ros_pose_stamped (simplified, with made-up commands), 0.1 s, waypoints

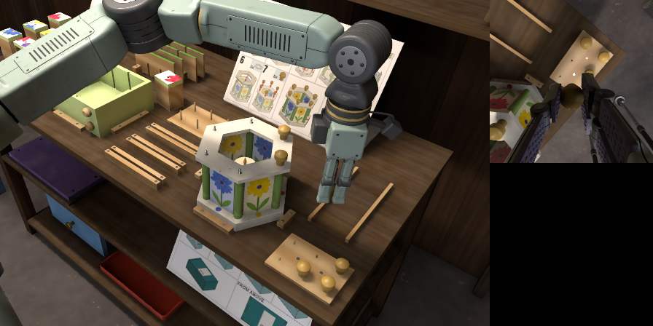R 436 -549 194, 0 -1 -100, -98 -22 0, 23. Camera -140 -526 701, 75 17 -64, 25 -97 4
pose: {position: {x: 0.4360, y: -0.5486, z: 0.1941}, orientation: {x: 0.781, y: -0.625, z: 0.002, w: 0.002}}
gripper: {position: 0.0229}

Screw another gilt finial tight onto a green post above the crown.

pose: {position: {x: 0.4569, y: -0.4684, z: 0.2170}, orientation: {x: 0.995, y: -0.096, z: -0.002, w: -0.001}}
gripper: {position: 0.0005}
